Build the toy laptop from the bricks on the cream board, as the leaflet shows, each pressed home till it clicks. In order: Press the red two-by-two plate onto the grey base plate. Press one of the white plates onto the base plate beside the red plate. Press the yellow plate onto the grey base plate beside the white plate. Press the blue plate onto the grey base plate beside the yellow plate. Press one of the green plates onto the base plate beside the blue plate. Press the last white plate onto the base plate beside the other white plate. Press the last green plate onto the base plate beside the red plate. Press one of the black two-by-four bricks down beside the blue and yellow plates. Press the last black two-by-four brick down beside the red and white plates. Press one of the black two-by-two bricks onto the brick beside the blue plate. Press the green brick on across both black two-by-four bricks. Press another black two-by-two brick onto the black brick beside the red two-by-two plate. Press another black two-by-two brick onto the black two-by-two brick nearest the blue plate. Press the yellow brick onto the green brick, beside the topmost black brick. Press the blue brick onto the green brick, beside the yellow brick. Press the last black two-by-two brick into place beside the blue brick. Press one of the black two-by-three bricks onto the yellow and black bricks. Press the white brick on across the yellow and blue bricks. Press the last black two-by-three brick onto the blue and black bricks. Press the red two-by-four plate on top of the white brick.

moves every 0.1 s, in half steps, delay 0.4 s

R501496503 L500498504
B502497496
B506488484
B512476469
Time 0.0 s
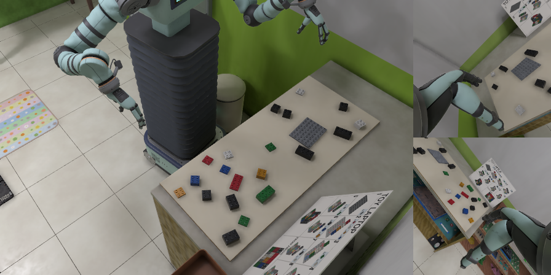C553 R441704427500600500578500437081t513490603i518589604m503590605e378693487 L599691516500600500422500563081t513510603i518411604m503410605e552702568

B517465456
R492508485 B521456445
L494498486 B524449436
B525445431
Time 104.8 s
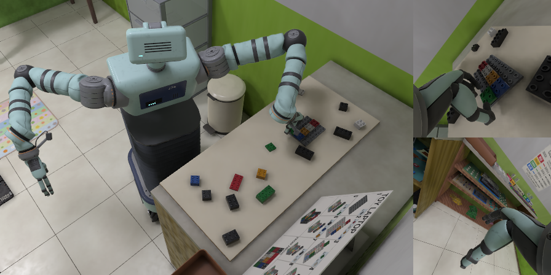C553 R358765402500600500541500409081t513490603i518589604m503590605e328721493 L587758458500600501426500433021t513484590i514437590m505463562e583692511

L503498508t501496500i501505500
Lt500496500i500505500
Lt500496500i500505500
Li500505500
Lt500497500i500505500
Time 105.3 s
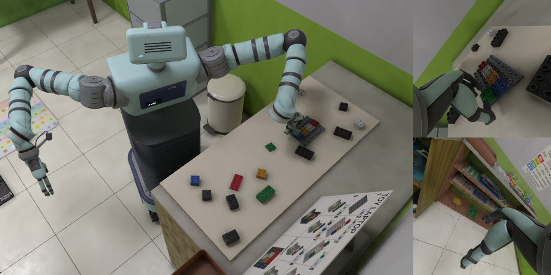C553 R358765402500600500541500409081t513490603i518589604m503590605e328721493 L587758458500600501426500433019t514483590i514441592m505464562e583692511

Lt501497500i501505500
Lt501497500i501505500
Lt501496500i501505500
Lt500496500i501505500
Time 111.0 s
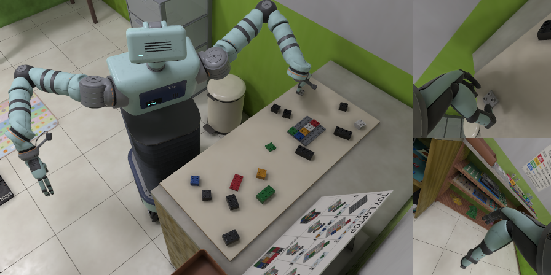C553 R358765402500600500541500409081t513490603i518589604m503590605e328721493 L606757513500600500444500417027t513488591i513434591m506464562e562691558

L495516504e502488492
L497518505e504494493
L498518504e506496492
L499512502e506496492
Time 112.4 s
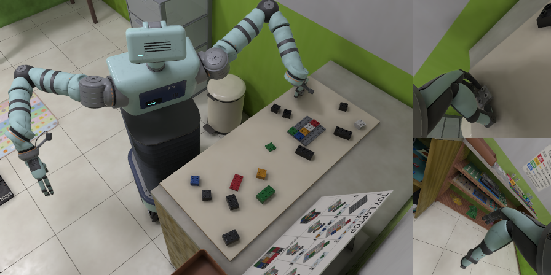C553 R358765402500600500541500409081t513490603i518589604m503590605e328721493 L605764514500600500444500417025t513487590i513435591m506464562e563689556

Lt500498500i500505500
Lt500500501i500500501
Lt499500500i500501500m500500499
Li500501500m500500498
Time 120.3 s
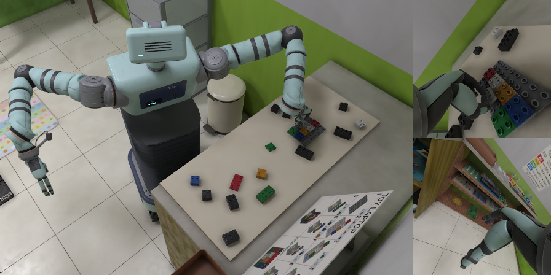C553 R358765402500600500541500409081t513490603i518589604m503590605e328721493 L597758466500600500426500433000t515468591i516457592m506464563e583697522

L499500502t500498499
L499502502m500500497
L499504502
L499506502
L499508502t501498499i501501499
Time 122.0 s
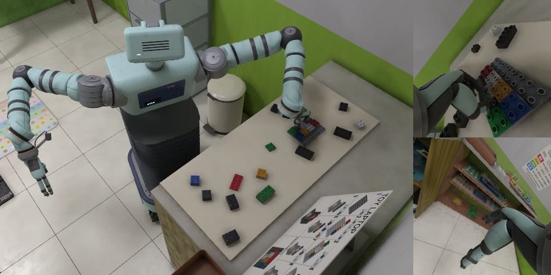C553 R357765402501600500541500409081t513490603i518589604m503590605e328721492 L596761466500600499426499433000t514466587i516457589m506463555e583698521

L496492503t500514502i498483501
Lt500512502m500500503
Lm499499503
hold
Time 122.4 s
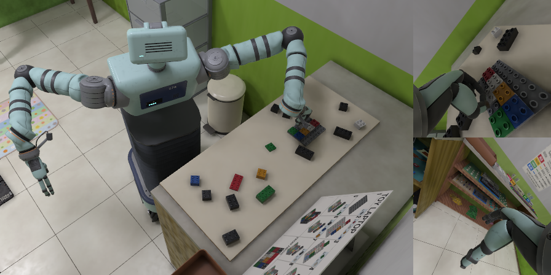C553 R358765402500600500541500409081t513490603i518589604m503590605e328721493 L597759466500600500425500433000t514466589i516458590m506464555e583697522

Lt500501500
L495492497t499505500i499495500m500500501
L489482492500502500500t499507500i499493500
L473480479500504500500
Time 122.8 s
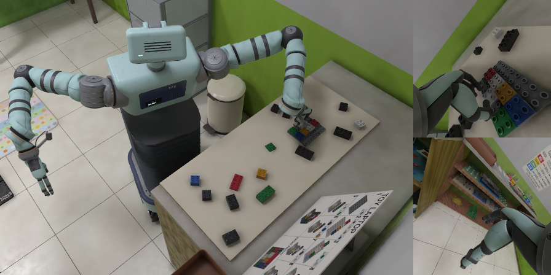C553 R358765402500600500541500409081t513490603i518589604m503590605e328721493 L597758466500600500425500433015t514480591i514441591m506464560e583697522

L453486461500508500500
L437494449500510500500e508500438
L429498442500510500500e504496423
L426498438500510500500e498490413
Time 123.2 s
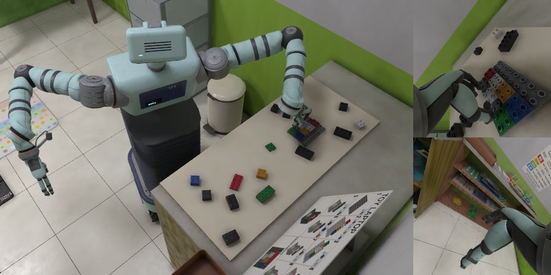C553 R358765402500600500541500409081t513490603i518589604m503590605e328721493 L596756465500600500425500434022t514484591i513437592m505463562e583697522

L427502441499508502500e489484409
L433502447499508502500e486478420
L445504455499510502500e483484430
L458504464499510502500e482488443
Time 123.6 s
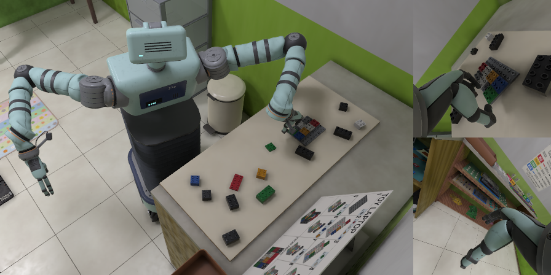C553 R358765402500600500541500409081t513490603i518589604m503590605e328721493 L583755454501600500421501439026t513487591i513434591m505463562e584697509

L469506477e486492459
L481506488e493504474
L493502496e498504490
L499498502500502500500e501502498
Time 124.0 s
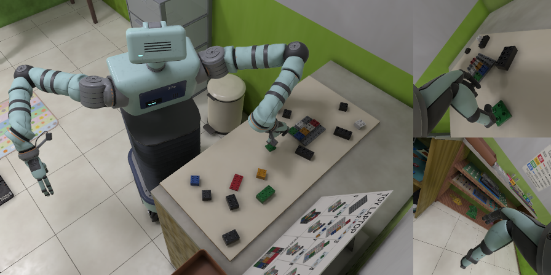C553 R358765402500600500541500409081t513490603i518589604m503590605e328721493 L569756442501600501417501445026t513487591i513434591m505463562e582693492

Le502502501
hold
L501502503i500501500
L502508505
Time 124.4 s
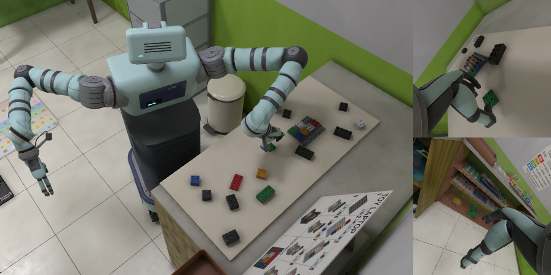C553 R358765402500600500541500409081t513490603i518589604m503590605e328721493 L564758438500600500416500446026t513487591i513434591m505463562e580692486

L501514507
L501516507
L502516505
L501516503
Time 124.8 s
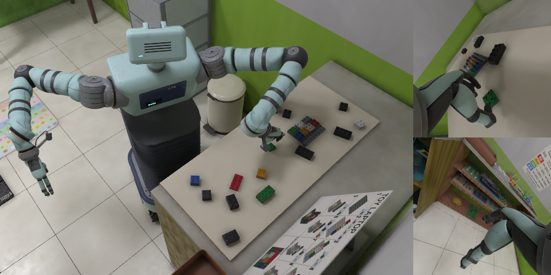C553 R358765402500600500541500409081t513490603i518589604m503590605e328721493 L564758438500600501415500447026t513487591i513434591m505463562e580692486

L499514502
L501508503
L501504503
L499502502
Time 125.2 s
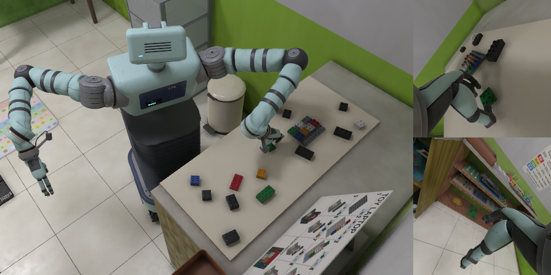C553 R358765402500600500541500409081t513490603i518589604m503590605e328721493 L564762440500600501415500447026t513487591i513435591m505463562e580694486

L499504502
hold
hold
L501502503t500495500i500505501
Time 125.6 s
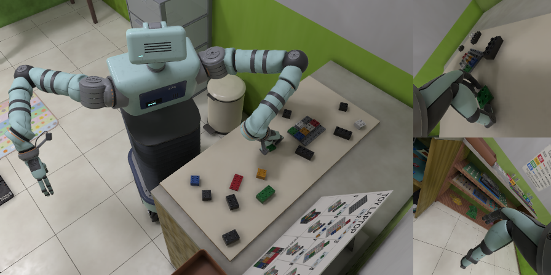C553 R358765402500600500541500409081t513490603i518589604m503590605e328721493 L564764440500600501415500447026t513487591i513435591m505463562e581696485

hold
hold
Li501505500
hold
Lt501499500i501505500
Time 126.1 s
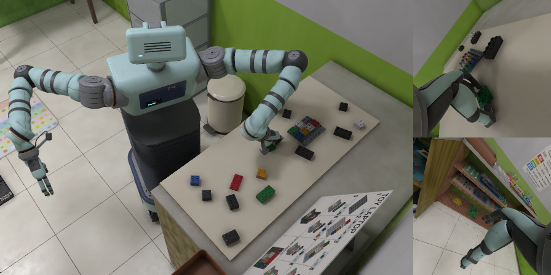C553 R358765402500600500541500409081t513490603i518589604m503590605e328721493 L564764440500600500415501447023t513485590i513436591m505463562e581696485

Lt500502500i500500501
Lt500501500i500501500m500500498
Lm500500497
Lt500498500i500502500
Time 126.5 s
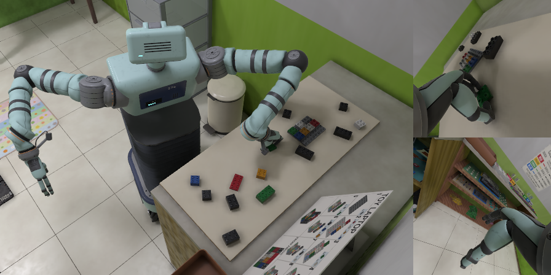C553 R358765402500600500541500409081t513490603i518589604m503590605e328721493 L564764440500600501415501447018t513482590i514440591m505463562e581696485

Lm500500497
hold
Li500503500m500500498
L501498503
L501492503
L501486503t500498500m500500499
L499482502
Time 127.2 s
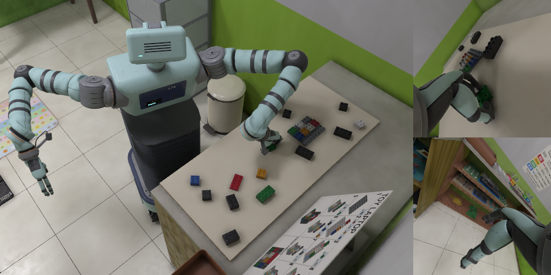C553 R358765402500600500541500409081t513490603i518589604m503590605e328721493 L564764439500600500415500447017t513482590i514441591m505463558e581696485

L499482502
L501480503t501497499i501503500
L501480503
L499480502
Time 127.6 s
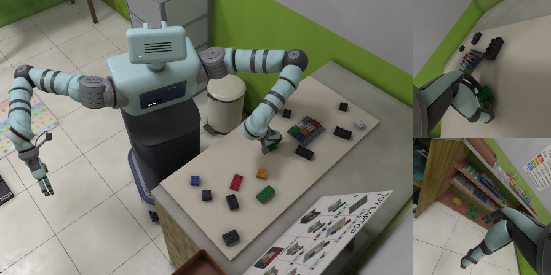C553 R358765402500600500541500409081t513490603i518589604m503590605e328721493 L564763440500600501415500447017t513482591i514442591m505463557e581695485

L500484500
hold
L501496503
hold
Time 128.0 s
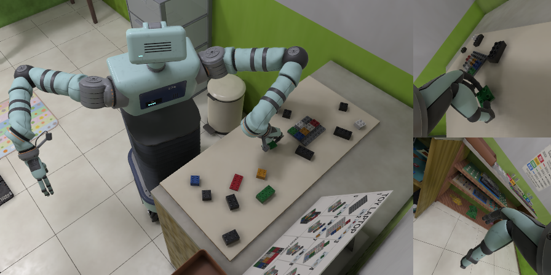C553 R358765402500600500541500409081t513490603i518589604m503590605e328721493 L564759440500600501415500447016t514481591i515442592m505463556e580693486

hold
L499498502
L501496503
L511492513499498502500
L524486524497496501500
L545486539496494500500
L562490553495492502500
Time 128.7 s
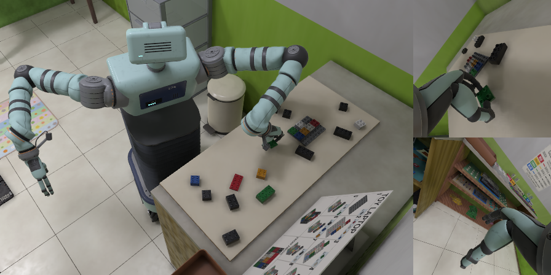C553 R358765402500600500541500409081t513490603i518589604m503590605e328721493 L564758439500600501415500447016t514481591i515442592m505463556e580692487

L573494563494492503500
L577496568495492502500
L578496571495492502500
L579498569495490502500
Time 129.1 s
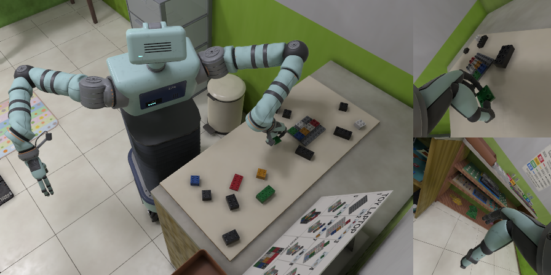C553 R358765402500600500541500409081t513490603i518589604m503590605e328721493 L570756444500600499417499445016t514481591i515442592m505463556e582691495

L575498567496490500500
L569500561496492500500
L559506551495492502500
L546512542495490502500
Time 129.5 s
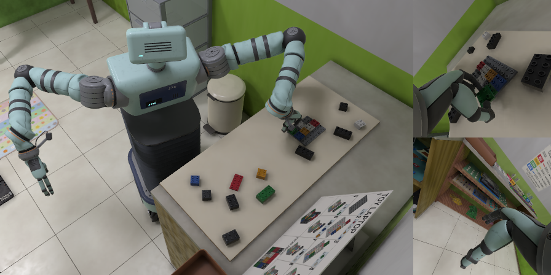C553 R358765402500600500541500409081t513490603i518589604m503590605e328721493 L586755458497600494420494440016t514481591i515442592m505463556e583693517

L529514527
L513516514498496499500
L502510505498498499500
hold
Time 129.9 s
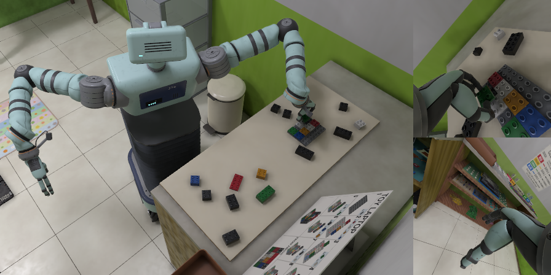C553 R358765402500600500541500409081t513490603i518589604m503590605e328721493 L601756471496599490425490435016t514481591i515442592m505463556e579695533

hold
hold
L500498500498500499500
L501500498
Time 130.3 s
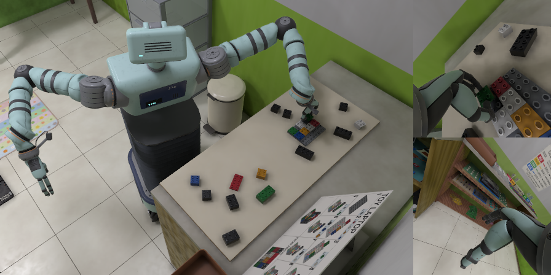C553 R358765402500600500541500409081t513490603i518589604m503590605e328721493 L606759475496599488427489432016t514481591i515442592m505463556e578696536

L501502498498500499500
L500502500
L500500500
L501500498
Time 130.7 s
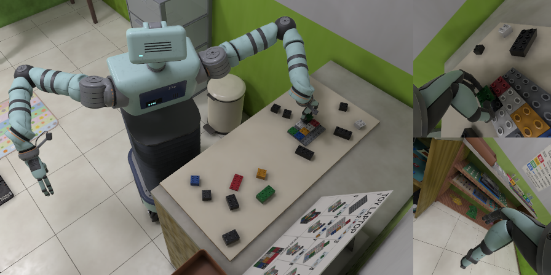C553 R358765402500600500541500409081t513490603i518589604m503590605e328721493 L606760475497599487427489433016t514481591i515442592m505463556e578696536

L502500501
L501500503
L499502502
hold
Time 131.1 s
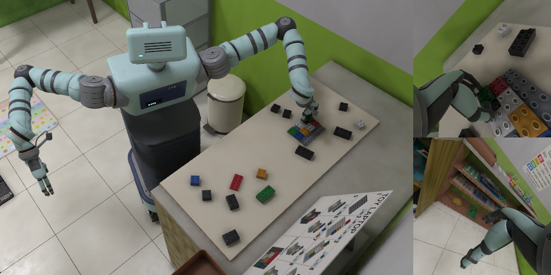C553 R358765402500600500541500409081t513490603i518589604m503590605e328721493 L606761474497599486427488433016t514481591i515442592m505463556e578696535

L498500504i500504498
hold
L499500502
hold
